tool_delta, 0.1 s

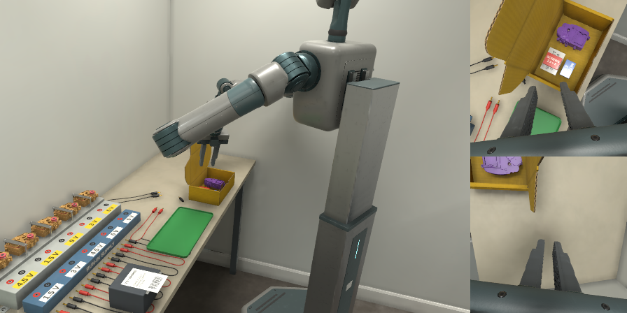R -73 651 1887, -20 98 6, -89 -21 40, 15. L -74 660 1535, -13 95 27, 95 5 30, 40. Base. Camera 860, 3 38 93, 100 -7 0

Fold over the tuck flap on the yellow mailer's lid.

R532513448500500495485 L498480487493504522497 B500500500
